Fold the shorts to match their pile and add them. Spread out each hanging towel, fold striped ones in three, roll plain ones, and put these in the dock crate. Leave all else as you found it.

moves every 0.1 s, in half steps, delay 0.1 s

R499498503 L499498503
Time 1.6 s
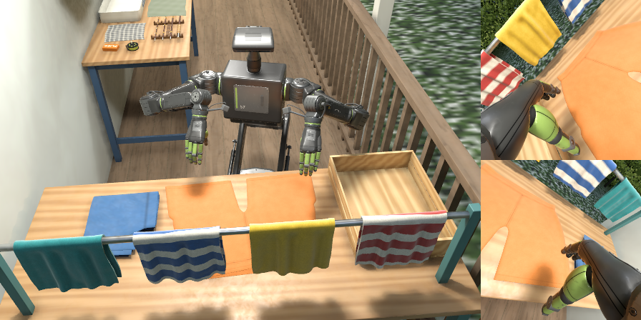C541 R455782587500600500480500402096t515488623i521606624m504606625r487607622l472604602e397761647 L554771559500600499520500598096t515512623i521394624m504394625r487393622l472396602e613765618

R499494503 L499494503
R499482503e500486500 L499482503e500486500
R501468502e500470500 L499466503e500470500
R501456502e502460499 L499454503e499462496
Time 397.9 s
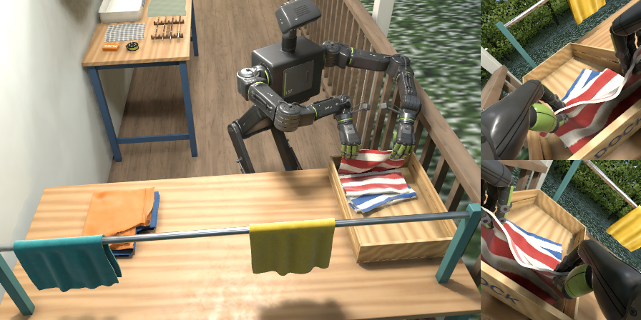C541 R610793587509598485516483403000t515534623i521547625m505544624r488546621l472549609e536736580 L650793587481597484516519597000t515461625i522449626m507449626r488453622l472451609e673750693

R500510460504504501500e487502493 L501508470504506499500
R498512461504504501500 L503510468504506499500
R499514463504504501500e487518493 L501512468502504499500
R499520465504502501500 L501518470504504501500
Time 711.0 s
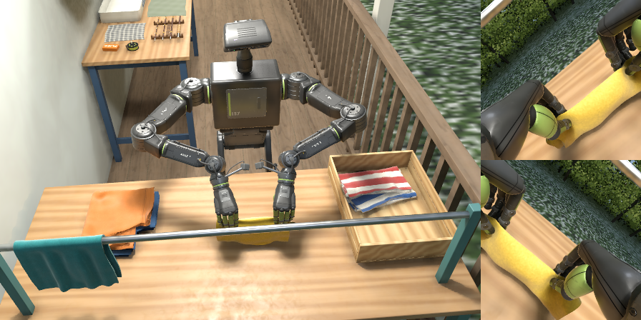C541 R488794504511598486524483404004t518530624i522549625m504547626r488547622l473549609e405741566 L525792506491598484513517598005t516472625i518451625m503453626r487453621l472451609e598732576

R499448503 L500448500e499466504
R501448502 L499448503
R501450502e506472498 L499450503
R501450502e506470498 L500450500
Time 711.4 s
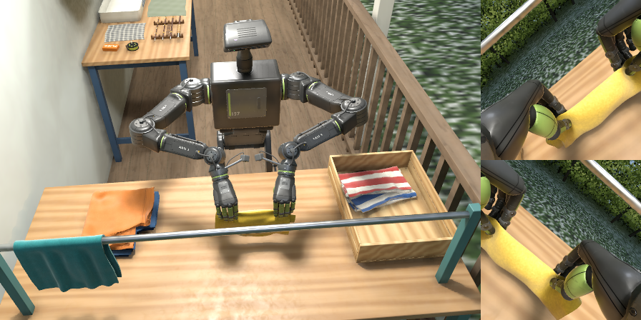C541 R488783504511598486524484404004t518530624i522549625m504547626r488547622l473549609e405735566 L525782506491598484513517598005t516472625i518451625m503453626r487453621l472451609e598726577

R501450502500502500500e503470501 L498452501501500502500
R501460504e503478501 L499462503
R501472504e506490498 L499472503
R503480501 L499480503
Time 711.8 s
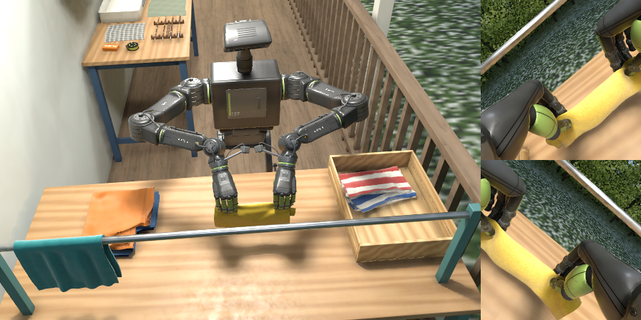C541 R488774504511598486523484404004t518530624i522549625m504547626r488547622l473549609e406730566 L525773506491598485512516598005t516472625i518451625m503453626r487453621l472451609e598722578

R501494502
L501498502
hold
hold
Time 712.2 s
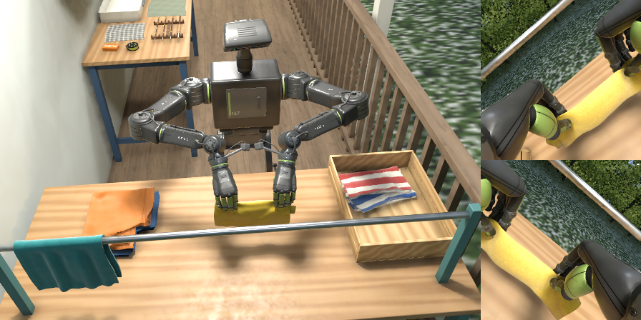C541 R488773504511598486523484404004t518530624i522549625m504547626r488547622l473549609e406730566 L525772506491598485512516598005t516472625i518451625m503453626r487453621l472451609e598721578

B500502501
B501509506
B502520514
B503531522
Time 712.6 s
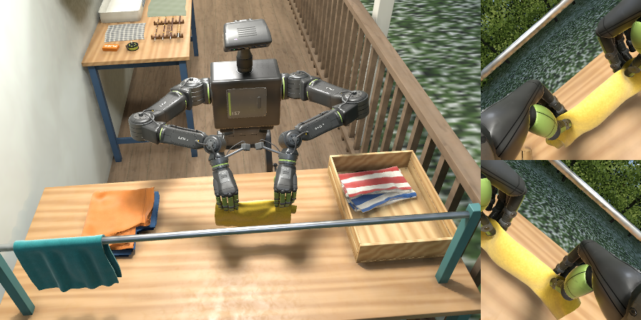C541 R491773504511598486524484404004t518530624i522549625m504547626r488547622l473549609e411730564 L528772507491598485511516598005t516472625i518451625m503453626r487453621l472451609e604721579

B503541529
B503550534
Rt499525492 B503556538
B503559541
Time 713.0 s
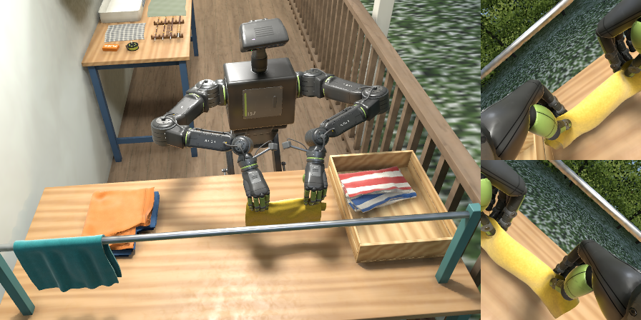C541 R525773504512598487533484407003t518530624i522549625m504547626r488547622l473549609e441730556 L561772510492598484502516599005t516472625i518451625m503453626r487453621l472451609e631721591

B504560542
B504559541
B503555538
Lt502473491 B503550535
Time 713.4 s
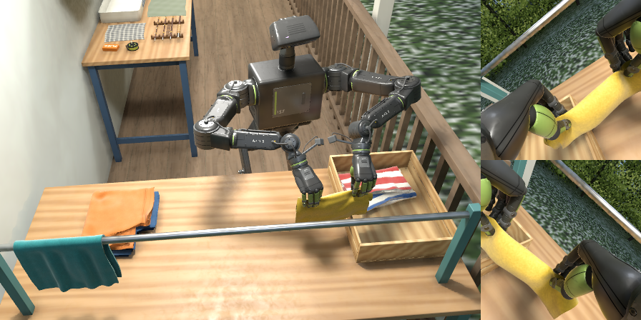C541 R569773509513598489544484412003t519530624i522550625m504547626r488547622l473549609e478730550 L604772519494598483490516598005t515472625i518451625m503453626r487453621l472451609e662721608

B503542529
B502533522
B501522515
B501510507
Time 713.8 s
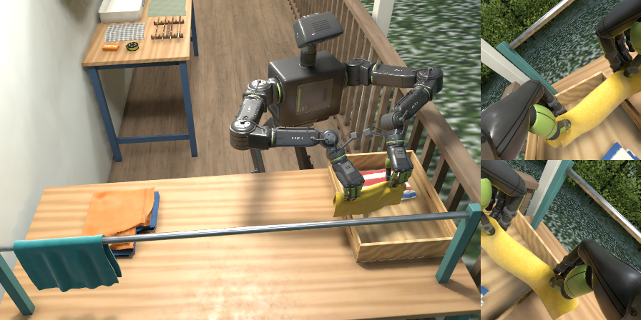C541 R599773516514598490552484416003t519530624i522550625m504547626r488547622l473549609e500730549 L633772529495598483481516597005t515472625i518451625m503452626r487453621l472451609e680721620

hold
hold
hold
hold
